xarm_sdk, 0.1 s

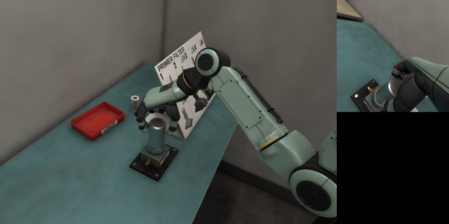R 449 -172 148, -1 1 -100, 100 6 -1, 56, tips 20 18 149, 31 93 150, 8 93 150, -14 50 74. Camera 326 337 636, 14 -77 -63, -96 -25 9
arm.set_servo_cartesian([448.8, -171.9, 147.6, -179.7, -0.5, 93.6])
arm.set_gripper_position(413)
arm.move_thumb(19.9, 18.1, 148.7)
arm.move_index(30.8, 93.2, 150.0)
arm.move_middle(8.1, 93.0, 150.0)
arm.move_ring(-13.7, 49.6, 74.4)

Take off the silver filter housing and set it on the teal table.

arm.set_servo_cartesian([448.9, -172.1, 147.6, -179.9, 0.0, 78.1])
arm.set_gripper_position(404)
arm.move_thumb(19.2, 19.1, 148.7)
arm.move_index(30.6, 92.9, 150.0)
arm.move_middle(8.1, 93.6, 150.0)
arm.move_ring(-13.7, 48.6, 78.6)
